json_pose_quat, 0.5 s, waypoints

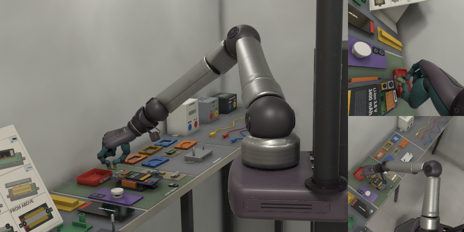R 570 -326 62, 33 -19 -93, 84 52 19, 2, tips 17 34 106, 18 58 108, 7 45 63, -11 43 56, -22 42 51. Camera 44 1336 638, 18 -95 -24, -98 -17 -4
{"arm": {"position": [0.570, -0.326, 0.062], "rotation": [0.194, 0.492, 0.849, -0.002], "gripper": 0.002, "thumb": [0.017, 0.034, 0.106], "index": [0.018, 0.058, 0.108], "middle": [0.007, 0.045, 0.063], "ring": [-0.011, 0.043, 0.056], "little": [-0.022, 0.042, 0.051]}}

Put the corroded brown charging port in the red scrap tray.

{"arm": {"position": [0.644, -0.337, 0.040], "rotation": [0.260, 0.296, 0.919, -0.012], "gripper": 0.000, "thumb": [0.018, 0.042, 0.102], "index": [0.020, 0.051, 0.104], "ring": [-0.011, 0.044, 0.056], "little": [-0.021, 0.041, 0.051]}}
